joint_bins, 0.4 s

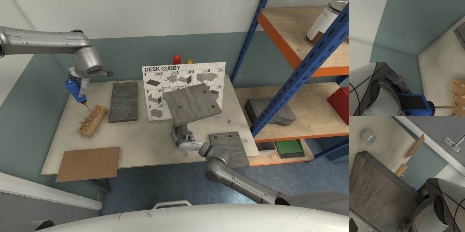R joints -3 32 -50 110 41 6 -117, 502 -61 929, 97 23 1, -22 97 -8, 11, tips 16 34 134, 25 61 135, 8 61 136, -11 60 131. L joints 83 51 -104 76 -123 80 -107, 671 387 1033, -29 45 -84, -86 -51 3, 35, tips 14 -21 134, 23 -72 135, 7 -73 135, -11 -73 131. Torso joints 899. Base. Head -5 56. Camera 127 -6 1585, 56 -5 -83, -9 -100 0

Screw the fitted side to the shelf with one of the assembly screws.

128 128 128 128 128 128 128 1 128 128 128 128 128 128 128 128 127 128 128 128 133 133 129 133 131 129 123 49 128 128 128 129 122 132 128 128 128 128 128 128 128 128 128 128 128 128
